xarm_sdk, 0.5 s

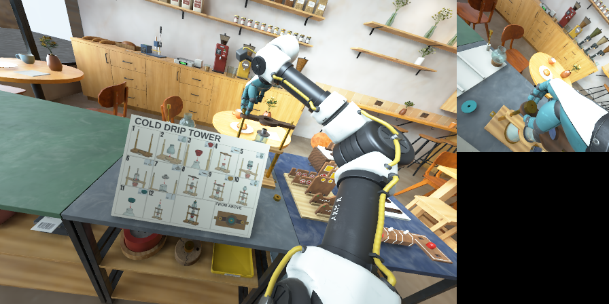R 426 -651 1069, 0 1 -100, 66 -75 -1, 31, tips 15 24 124, 24 70 125, 6 70 125, -10 40 66, -21 39 60. Base. Head -57 23. Camera 178 -84 1239, 37 -77 -51, -81 -54 23
arm.set_servo_cartesian([426.1, -651.1, 1069.2, -179.5, -0.1, 41.3])
arm.set_gripper_position(276)
arm.move_thumb(15.2, 24.0, 123.8)
arm.move_index(24.2, 70.0, 124.9)
arm.move_middle(6.5, 70.3, 125.0)
arm.move_ring(-9.9, 39.9, 66.1)
arm.move_little(-20.9, 39.1, 59.6)
base.move(0.0, 0.0, 0.0)
head.move(-57.3, 22.8)

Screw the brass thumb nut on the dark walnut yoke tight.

arm.set_servo_cartesian([426.0, -651.7, 1069.4, -179.4, -0.3, 86.2])
arm.set_gripper_position(273)
arm.move_thumb(15.5, 24.6, 123.7)
arm.move_middle(6.4, 70.4, 124.9)
arm.move_ring(-9.9, 39.9, 65.8)
arm.move_little(-20.6, 39.1, 59.7)
head.move(-57.2, 22.8)
